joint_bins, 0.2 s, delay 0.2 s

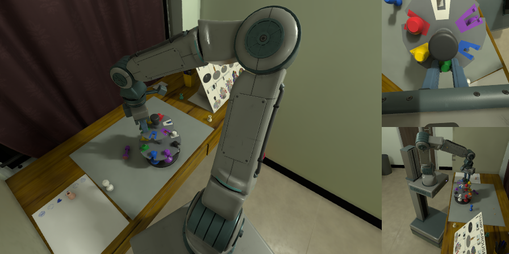R joints 63 32 87 119 -36 65 -40, 446 33 210, 0 -1 -100, -99 15 0, 20. Torso joints 558. Base. Camera -9 109 697, 56 -34 -75, -52 -85 0

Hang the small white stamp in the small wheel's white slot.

128 128 128 128 128 128 128 70 128 128 128 128
